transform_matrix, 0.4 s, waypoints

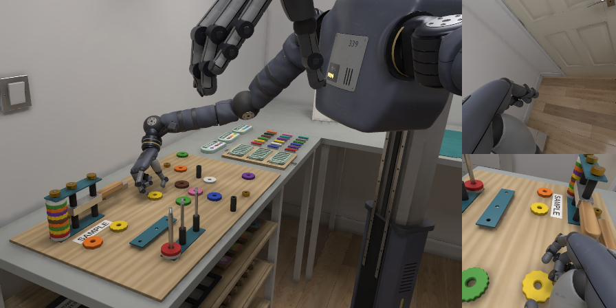R 502 -350 883, -29 37 -88, 79 62 0, 36, tips 15 12 112, 15 82 113, 6 44 74, -10 40 66, -22 39 59. L 480 414 1362, 0 0 -100, -100 0 0, 96, tips 15 12 123, 21 -106 124, 4 -106 125, -13 -107 122, -28 -104 102. Camera 623 767 1423, -29 -89 -35, -96 29 4
right matrix: -0.545 0.788 -0.287 0.502 0.695 0.616 0.371 -0.350 0.469 0.002 -0.883 0.883; gripper: 0.036; thumb: 0.015 0.012 0.112; index: 0.015 0.082 0.113; middle: 0.006 0.044 0.074; ring: -0.010 0.040 0.066; little: -0.022 0.039 0.059
left matrix: 0.000 -1.000 0.000 0.480 -1.000 0.000 -0.001 0.414 0.001 0.000 -1.000 1.362; gripper: 0.096; thumb: 0.015 0.012 0.123; index: 0.021 -0.106 0.124; middle: 0.004 -0.106 0.125; ring: -0.013 -0.107 0.122; little: -0.028 -0.104 0.102

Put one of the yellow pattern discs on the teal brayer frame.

right matrix: -0.545 0.788 -0.288 0.501 0.695 0.616 0.371 -0.350 0.469 0.002 -0.883 0.873; gripper: 0.037; thumb: 0.015 0.011 0.113; index: 0.015 0.083 0.114; little: -0.021 0.039 0.059
left matrix: 0.001 -1.000 0.000 0.480 -1.000 -0.001 -0.001 0.414 0.001 0.000 -1.000 1.362
